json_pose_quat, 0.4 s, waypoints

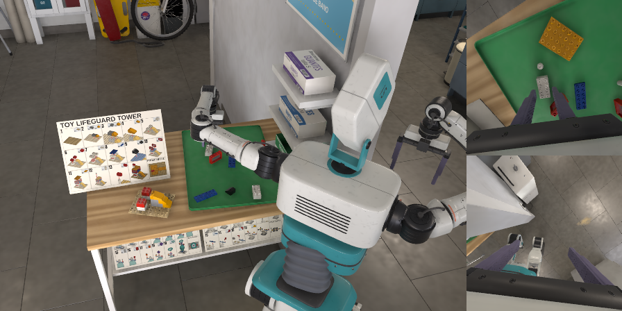R 330 -174 303, 0 0 -100, 0 -100 0, 128. L 325 686 54, -10 -6 -99, 48 -88 1, 42. Base. Camera -912 -221 1246, 65 41 -64, 54 -84 2
{"right": {"position": [0.330, -0.174, 0.303], "rotation": [0.001, -1.000, 0.000, -0.001], "gripper": 0.128}, "left": {"position": [0.325, 0.686, 0.054], "rotation": [0.018, 0.967, 0.247, -0.058], "gripper": 0.042}, "base": [0.000, 0.000, 0.000]}

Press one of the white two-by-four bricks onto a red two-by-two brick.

{"left": {"position": [0.326, 0.686, 0.043], "rotation": [0.016, 0.967, 0.249, -0.056]}}
